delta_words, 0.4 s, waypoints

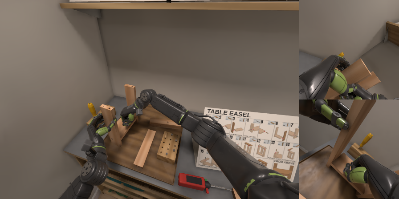R -120 532 453, -5 99 -11, -98 -3 19, 0, tips 35 65 102, 21 42 64, 5 40 64, -10 38 59, -22 37 55. L -189 406 383, 42 0 91, 91 0 -42, 53, tips 15 -13 124, 21 -80 125, 4 -81 125, -12 -82 122, -27 -76 109. Base. Head -13 38. Camera 632, 0 61 79, 100 0 0

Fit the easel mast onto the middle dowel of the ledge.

R right 106 down 30 near 78 tipaway 4 cw 7t500501500i500500500m500500500r500500500l500500501 L right 1 tipaway 0 close 15t504448480i499531492m500518496r500507499l500500500 B500500500
